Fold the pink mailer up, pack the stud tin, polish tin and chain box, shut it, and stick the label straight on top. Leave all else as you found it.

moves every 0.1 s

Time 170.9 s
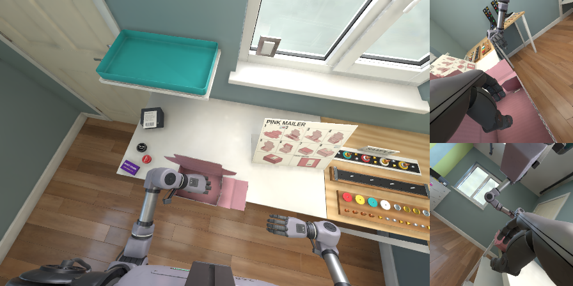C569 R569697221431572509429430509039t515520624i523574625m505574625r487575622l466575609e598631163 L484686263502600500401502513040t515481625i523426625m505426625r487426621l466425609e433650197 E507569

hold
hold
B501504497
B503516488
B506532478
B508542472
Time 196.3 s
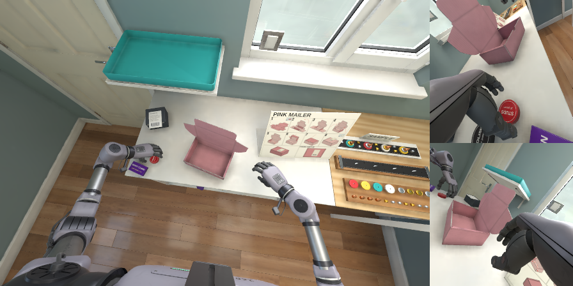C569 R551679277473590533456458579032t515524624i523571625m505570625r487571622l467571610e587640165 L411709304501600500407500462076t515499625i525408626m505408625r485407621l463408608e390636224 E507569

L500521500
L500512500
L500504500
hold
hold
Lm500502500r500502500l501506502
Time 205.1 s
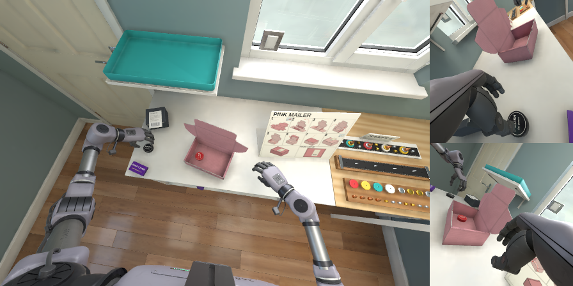C569 R551679277473590533456458579032t515524624i523571625m505570625r487571622l467571610e587640165 L402693321501600500407501462060t515491624i524416625m505416626r486416622l464415610e389631239 E507569

L484503503
L495501501
hold
hold
L500508500t500501500i500499500m500498500r500498500l500499500
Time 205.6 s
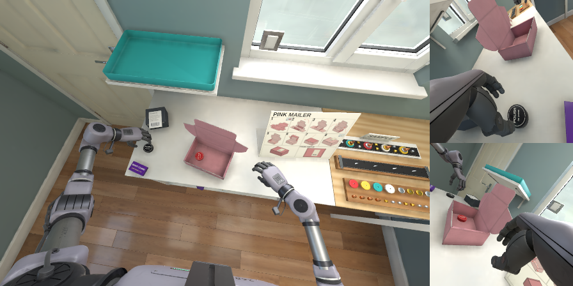C569 R551679277473590533456458579032t515524624i523571625m505570625r487571622l467571610e587640165 L399694322500600500407500462061t515491624i524416625m505416626r486416622l464415610e388629241 E507569

L500517500t500504500i500495500m500495500r500495500l500498500
L501521501t500508500i501492500m500492500r499491500l499496499
L501520501t500509500i501491500m500491500r499491500l499495499
L500517501t500507500l499495498
L500514500l499496499
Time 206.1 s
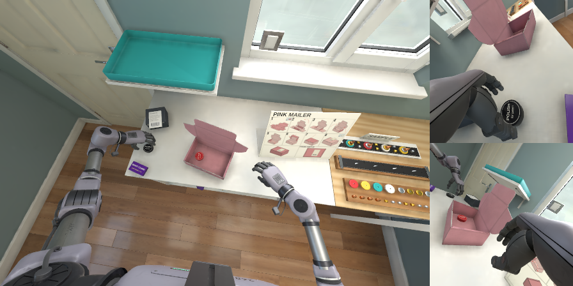C569 R551679277473590533456458579032t515524624i523571625m505570625r487571622l467571610e587640165 L399704322500600500407500462081t515501624i525406626m505406626r485405622l463409608e393631244 E507569

L499512500r500499500l499497499
L500512500
L501512500
L500512500
L499510500
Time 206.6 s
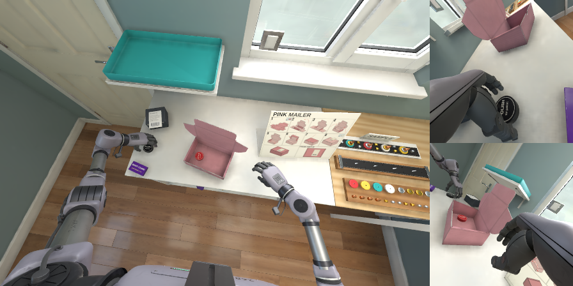C569 R551679277473590533456458579032t515524624i523571625m505570625r487571622l467571610e587640165 L399711322500600500407500462082t515502624i525405626m505405626r485405622l462406607e396632248 E507569

L500510500
hold
hold
L499500501
hold
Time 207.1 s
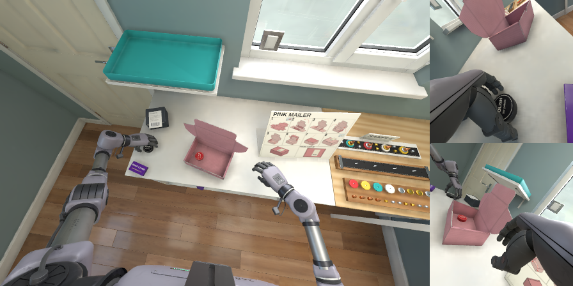C569 R551679277473590533456458579032t515524624i523571625m505570625r487571622l467571610e587640165 L399713322500600500407500462082t515502624i525405626m505405626r485405622l462405607e397631249 E507569

hold
Lt500498500i500501500m500501500r500502500l500501501
Lt500495500i500505500m500505500r500505500l501504502
Lt500491500i499508500m500508500r501508500l502507502
Lt500490500i499510500m500510500r501510500l502509502
Lt500489500i499511500m500511500r501511500l502509501
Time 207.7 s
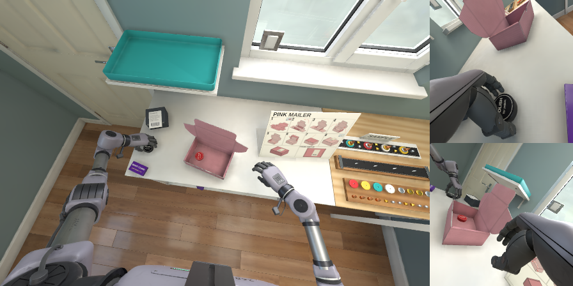C569 R551679277473590533456458579032t515524624i523571625m505570625r487571622l467571610e587640165 L399713322500600500407500462066t515494624i524413626m505413626r486413622l464415610e397631250 E507569

Lt500489500i499511500m500511500r501511500l502507499
Lt500498500i500501500m500501500r500505500l501503498
Lt500493499i500502499m500501499r500503500l500502498
Lt501486498i500505499m500502499
Lt501483498i499508499m500505499
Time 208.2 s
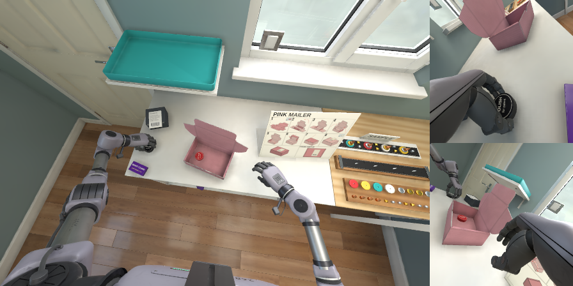C569 R551679277473590533456458579032t515524624i523571625m505570625r487571622l467571610e587640165 L399713322500600500407500462052t515486624i524419625m505418625r486423622l466423610e397631250 E507569

Lt501486498i499509499r500501500
Lt501484498i499512499m500508499r500504500l501503500
Lm500509499
hold
hold
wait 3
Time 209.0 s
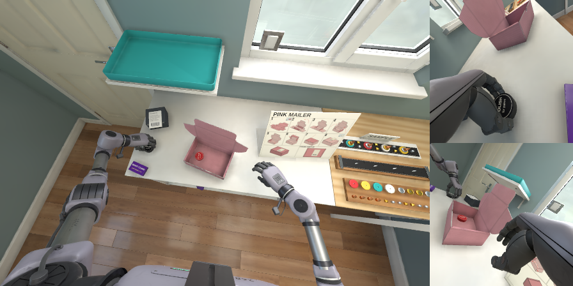C569 R551679277473590533456458579032t515524624i523571625m505570625r487571622l467571610e587640165 L399713322500600500407500462051t515486624i523421625m505420626r487427622l466426610e397631250 E507569

L500489500
L500477500
L500466499
L504460499
L518463496
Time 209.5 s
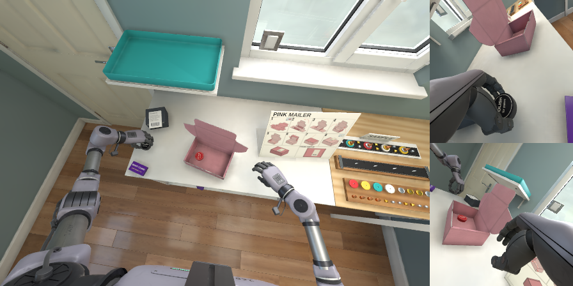C569 R551679277473590533456458579032t515524624i523571625m505570625r487571622l467571610e587640165 L400700322500600500407500462051t515486624i523421625m505420626r487427622l466426610e391631242 E507569

L534472492
L547483489
L552490488
L553493489t502482498i499510499m500507499
L553494489
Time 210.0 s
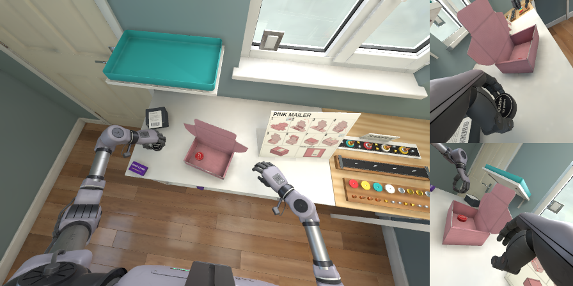C569 R551679277473590533456458579032t515524624i523571625m505570625r487571622l467571610e587640165 L421691317499600500407499462051t515486624i523421625m505420626r487427622l466426610e393636233 E507569

L554494489500499499500
L554494489
L554496490500498499500
L554497492500496499500
L554499493500493500500
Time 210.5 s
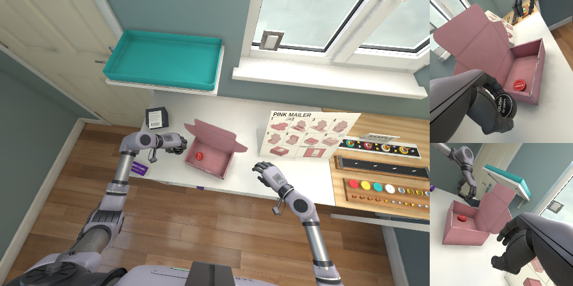C569 R551679277473590533456458579032t515524624i523571625m505570625r487571622l467571610e587640165 L451688311500600500409500460051t515486625i523420625m505419626r487427622l466426610e409646228 E507569

L554501494500492500500
L550506495500492499500
L543513497500493499500
L526526498500496500500
L509536499
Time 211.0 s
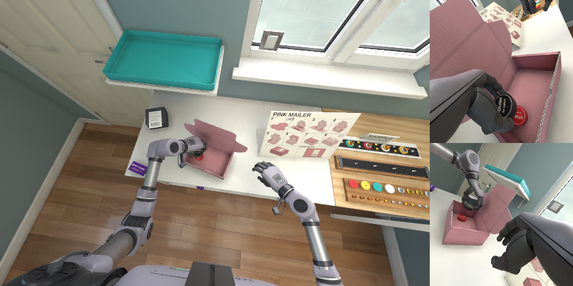C569 R551679277474591533456458579032t515524624i523571625m505570625r487571622l467571610e587640165 L478694308500600500415500447051t515486625i523420625m505419626r487427622l466426610e431653223 E507569

L499535499
L499527500
L500520500
L500513500
L499506500
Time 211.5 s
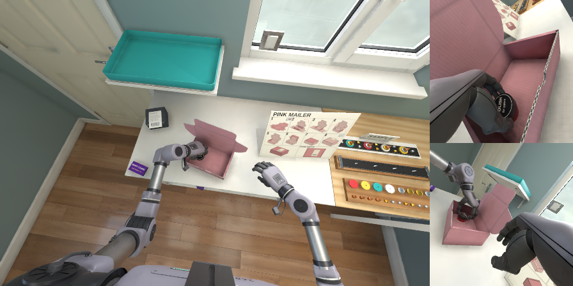C569 R551679277473590533456458579032t515524624i523571625m505570625r487571622l467571610e587640165 L478708308500600500415500447051t515486625i523420625m505419626r487427622l466426610e433653222 E507569

hold
hold
L500500500
Lt502487498i499508499m500506498
Lt501496500i500503500m500502500
Lt500501500i500499500m500499500
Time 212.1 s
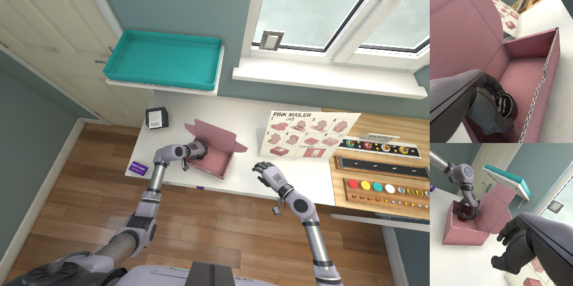C569 R551679277473590533456458579032t515524624i523571625m505570625r487571622l467571610e587640165 L478708308500600500415500447052t515486625i523420625m505419626r487427622l466426610e433653222 E507569

Lr500499500l500499500
Li500499500m500499500r500498500l500498500
Lt500501500i500499500m500499500
Lt500503500i500497500m500497500r500496500l499496500
Lt500507500i501494500m500494500r499492500l498492500
Lr499488500l498492500
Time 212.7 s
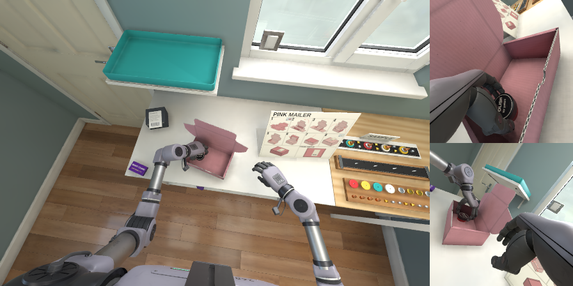C569 R551679277473590533456458579032t515524624i523571625m505570625r487571622l467571610e587640165 L478708308500600500415500447060t515491625i524416626m505415626r486422622l465420610e433653222 E507569

Lt500503500m500497500l499494500
hold
Ll500499500
Ll500498500
hold
hold
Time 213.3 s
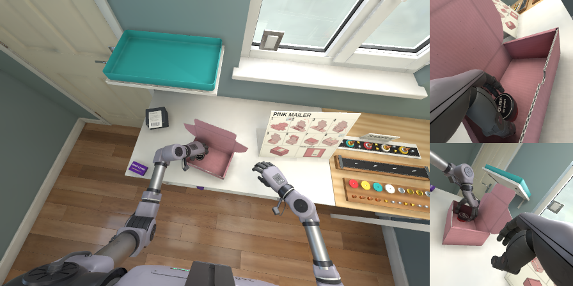C569 R551679277473590533456458579032t515524624i523571625m505570625r487571622l467571610e587640165 L478708308500600500415500447067t515494625i524413625m505412626r486412622l463412610e433653222 E507569

L500490500
L500479500
L500468500
L498462500
L491461498
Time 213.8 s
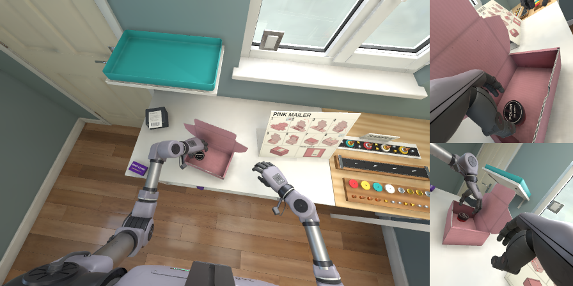C569 R551679277473590533456458579032t515524624i523571625m505570625r487571622l467571610e587640165 L477693308500600501415500447067t515494625i524413625m505412626r486412622l463413610e431653222 E507569

L483467494499502500500
L468482488499505500500
L457495484500506500500
L451501483500506500500
L450503483500505500500
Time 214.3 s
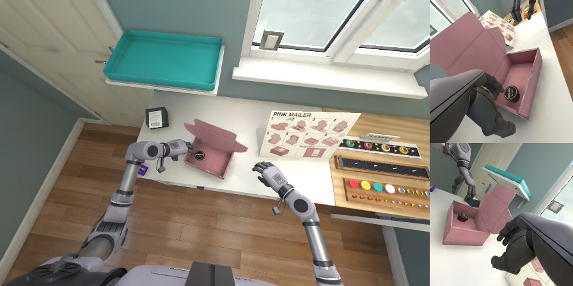C569 R551679277473590533456458579032t515524624i523571625m505570625r487571622l467571610e587640165 L457687301500600501411500455067t515494625i524413625m505412626r486412622l463413610e410648220 E507569

L449503485
L450504486499499500500
L450505488499494500500
L450506491500490500500
L449506492500487500500
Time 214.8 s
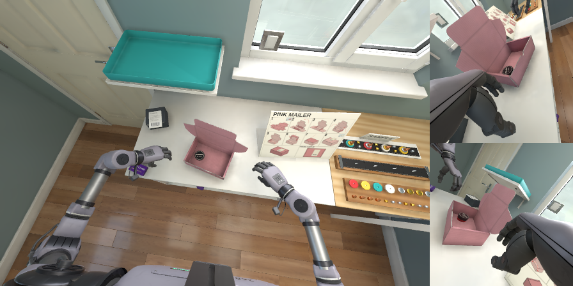C569 R551679277473590533456458579032t515524624i523571625m505570625r487571622l467571610e587640165 L429689294500600500415500447067t515494625i524413625m505412626r486412622l463413610e383632211 E507569

L449506494500484500500
L449507494500483500500
L449507494500483501500
L450507495500482501500
L452507495500483500500
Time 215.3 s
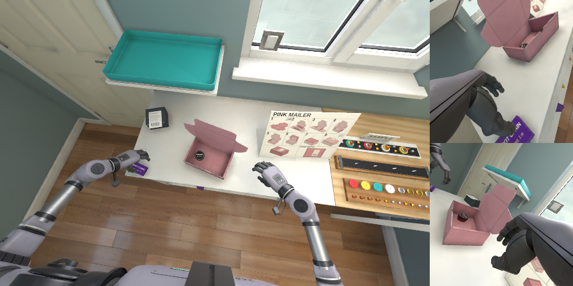C569 R551679277473590533456458579032t515524624i523571625m505570625r487571622l467571610e587640165 L401692291500600500437500422067t515494625i524413625m505412626r486412622l463413610e367613205 E507569

L460506495500486500500
L469504496500489501500
L485502499
L495501500
L501500500501500500500
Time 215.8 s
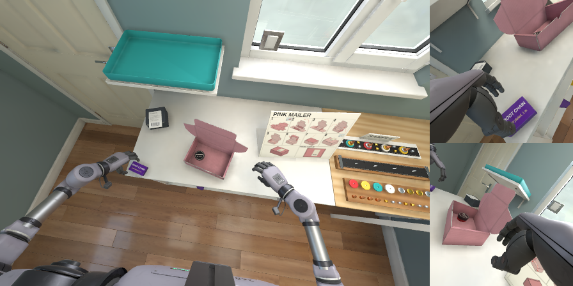C569 R551679277473590533456458579032t515524624i523571625m505570625r487571622l467571610e587640165 L390694290500600500448500415067t515494625i524413625m505412626r486412622l463413610e364606204 E507569

hold
hold
L501517501500498500500t500502500i500498500m500498500r500498500l499498499
L502533503500496500500t500506500i501494500m500494500r499494500l499495498
L504534502t500506500l499494498
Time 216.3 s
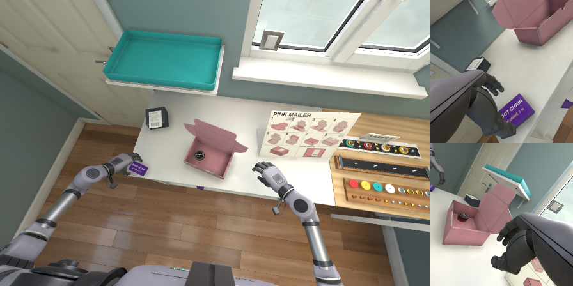C569 R551679277474590533456458579032t515524624i523571625m505570625r487571622l467571610e587640165 L391703291500600500451500413074t515497625i525409626m505408626r485409622l463412609e369615202 E507569

L501529501500498500500
L499524501
L500521500
L501512500
hold
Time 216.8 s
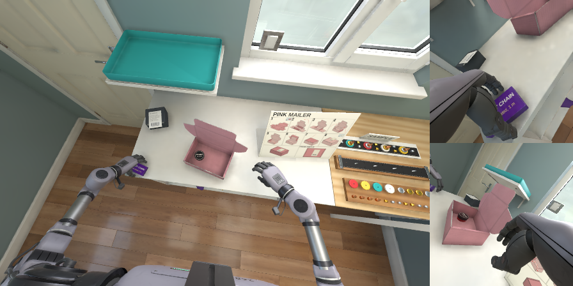C569 R551679277473590533456458579032t515524624i523571625m505570625r487571622l467571610e587640165 L391713291500600500452501412079t515500625i525407625m505406626r485407622l462407608e378627202 E507569

hold
hold
Li500502500m500501500r500501500l500501501
Lt500496500i500505500m500504500r500505500l501504502
Lt500492500i499508500m500508500r501508500l502507502
Lt500490500i499510500m500510500r501510500l502509501
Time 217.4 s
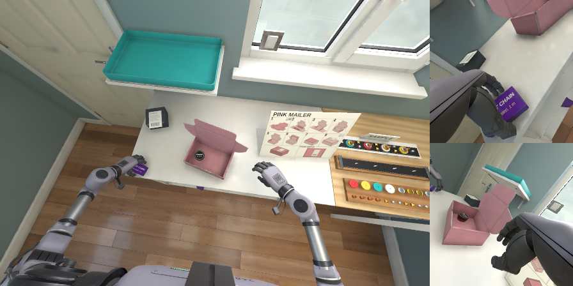C569 R551679277473590533456458579032t515524624i523571625m505570625r487571622l467571610e587640165 L391713291500600500452500412067t515495625i524413625m505412626r486413622l464414610e378627202 E507569

Lt500490500i499511500m500511500r501511500l502509500
Lt500490500i499511500m500511500r501511500l502508499
Lt500490500i500505500m500506500r500505500l501503499
Lt500503500i500499500m500505500r500504500l501503500
Lt501496499i500503499m500501499r500504500l501504500
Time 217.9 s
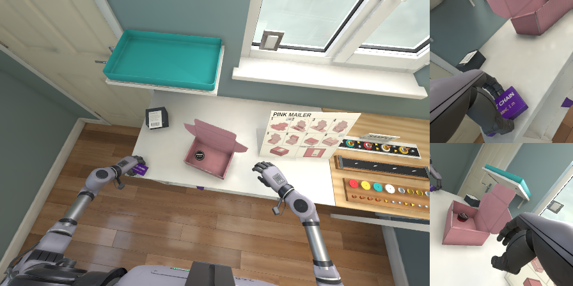C569 R551679277473590533456458579032t515524624i523571625m505570625r487571622l467571610e587640165 L391713291500600500452500412053t515490625i523420626m505423626r487424622l466423609e378627202 E507569

Lt501489499i499507499m500503499
Lt501481498i499509499m500503499r500502500
Lr500503499
Lt501481498i499511499m500506499l501503500
hold
hold
Lr500502500
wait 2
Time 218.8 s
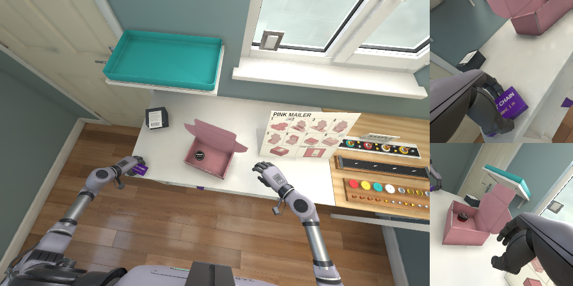C569 R551679277473590533456458579032t515524624i523571625m505570625r487571622l467571610e587640165 L391713291500600500452500412050t515488625i523423626m505424626r487425622l467429609e378627202 E507569

L500490500
L499479500
L499467500
L503462501500501500500
L516464502500506500500
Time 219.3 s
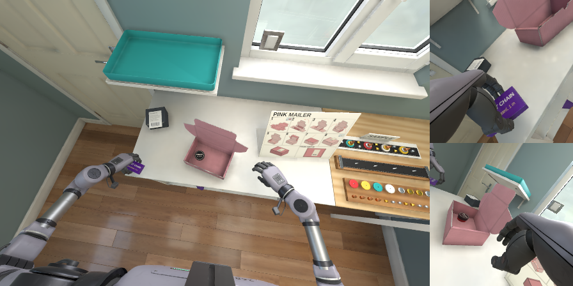C569 R551679277473590533456458579032t515524624i523571625m505570625r487571622l467571610e587640165 L392698291500600501450500413050t515488625i523423626m505424626r487425622l467429609e369615202 E507569

L529471503499511500500
L540482504499515500500
L545490506500517499500
L549494506500518499500
L548494506500518500500
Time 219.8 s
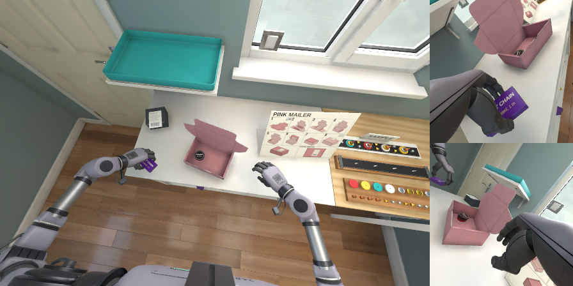C569 R551679277474590533456458579032t515524624i523571625m505570625r487571622l467571610e587640165 L415691294500600500427500432050t515488625i523423626m505424626r487425622l467429609e371619206 E507569

L547494506500518500500
L548494506500518499500
L549495506500517499500
L548496506500517500500
L548497505500518500500
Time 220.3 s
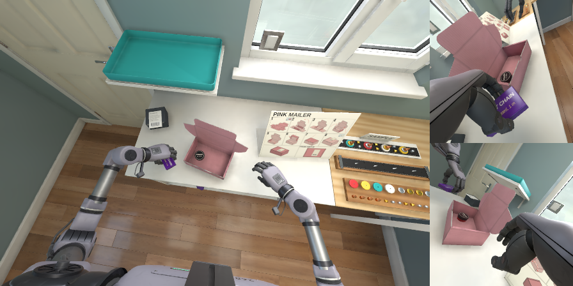C569 R551679277474590533456458579032t515524624i523571625m505570625r487571622l467571610e587640165 L442688297500600501408500460050t515488625i523423626m505424626r487425622l467429609e391638214 E507569

L549497504499518500500
L551498504499517500500
L552499504500517499500
L552500504500518499500
L551500504500517500500
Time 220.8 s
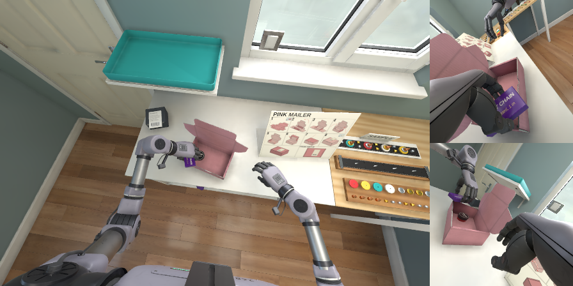C569 R551679277474590533456458579032t515524624i523571625m505570625r487571622l467571610e587640165 L470688299500600500400500493050t515488625i523423626m505424626r487425622l467429609e419650225 E507569

L552500504500517500500
L553501503500518500500
L552501503500517500500
L548502504500516500500
L535514503500512500500
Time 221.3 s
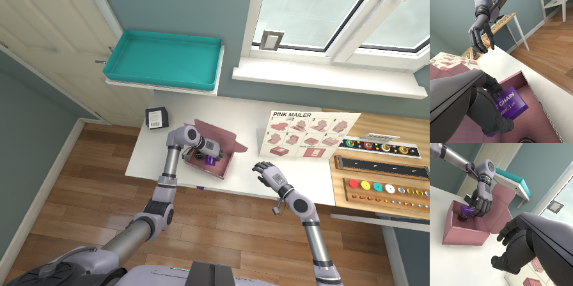C569 R551679277474590533456458579032t515524624i523571625m505570625r487571622l467571610e587640165 L498689301500600500403500525050t515488625i523423626m505424626r487425622l467429609e448650236 E507569

L521528501500507500500
L508537499500503500500
L502538500
L499532501
L499525500
